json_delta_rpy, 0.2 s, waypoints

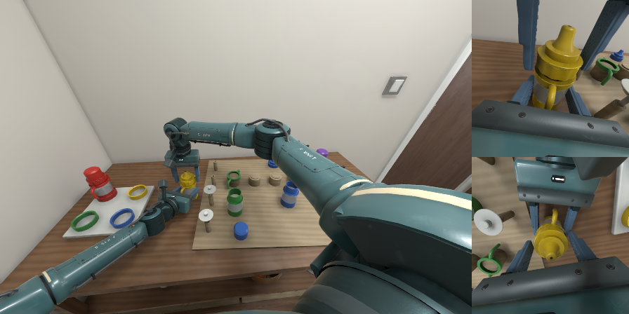R 592 -160 921, 0 1 -100, 51 86 1, 69. L 593 -158 865, 63 -72 -30, -76 -66 -1, 57. Base. Head -35 34. Camera 102 -51 1336, 68 -47 -56, -57 -82 0

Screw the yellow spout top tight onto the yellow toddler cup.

{"right": {"position": {"x": 0.1, "y": 0.1, "z": 0.0}, "grip": 0.26}, "left": {"position": {"x": -0.2, "y": -0.1, "z": 0.1}, "grip": 0.43}, "head": {"pan": 0.1, "tilt": 0.0}}
